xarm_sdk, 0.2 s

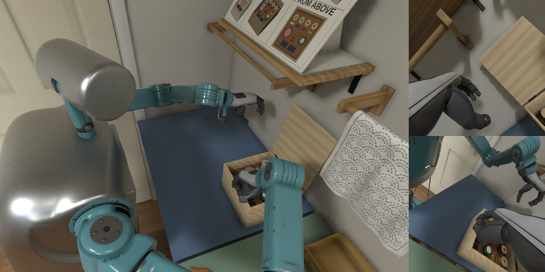R 457 -193 198, -7 -10 -99, 20 97 -11, 0, tips 33 78 94, 29 110 121, 5 40 64. L 645 65 267, 46 -2 -89, -89 4 -46, 45, tips 15 -16 124, 22 -77 125, 4 -77 125. Base. Camera 164 -501 807, 33 67 -67, 90 -43 2
right.set_servo_cartesian([456.8, -193.2, 197.9, -173.5, -2.6, 168.1])
right.set_gripper_position(0)
right.move_thumb(32.7, 78.3, 94.5)
right.move_index(29.1, 109.7, 121.1)
right.move_middle(5.3, 40.2, 64.0)
left.set_servo_cartesian([645.5, 65.5, 267.0, -152.6, 0.2, -92.3])
left.set_gripper_position(401)
left.move_thumb(15.1, -16.3, 124.2)
left.move_index(21.5, -76.5, 125.3)
left.move_middle(4.0, -76.8, 125.4)
base.move(0.0, 0.0, 0.0)

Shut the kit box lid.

right.set_servo_cartesian([429.5, -213.9, 197.3, -176.4, -1.7, 163.9])
right.move_thumb(33.2, 78.1, 94.8)
right.move_middle(5.5, 39.8, 64.7)
left.set_servo_cartesian([645.4, 65.4, 267.1, -152.6, 0.1, -92.4])
left.move_thumb(15.3, -16.2, 124.6)
left.move_index(21.6, -76.3, 125.2)
left.move_middle(4.0, -76.7, 125.5)
